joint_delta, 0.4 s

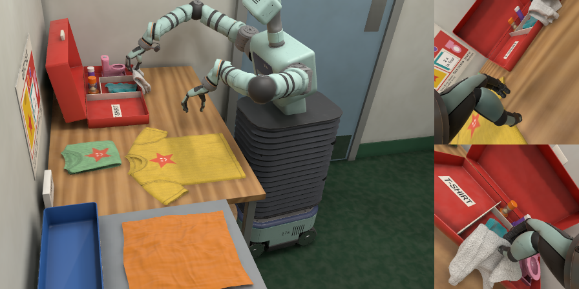R joints 108 83 -92 98 92 -63 70, 642 -322 882, -1 0 -100, 100 -8 -1, 0, tips 13 36 102, 18 48 104, 3 49 104. L joints 110 64 -83 132 84 -85 108, 485 76 871, -1 0 -100, -96 29 0, 45, tips 12 -11 104, 18 -68 105, 3 -68 105. Torso joints 121. Base. Camera 985 1469 1671, -34 -77 -55, -93 36 7

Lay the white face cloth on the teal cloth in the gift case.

R485448483418493546461500t501506498i499495498m500498499 L499500500500499501500501t500499500i500500500m500500500 B500500500
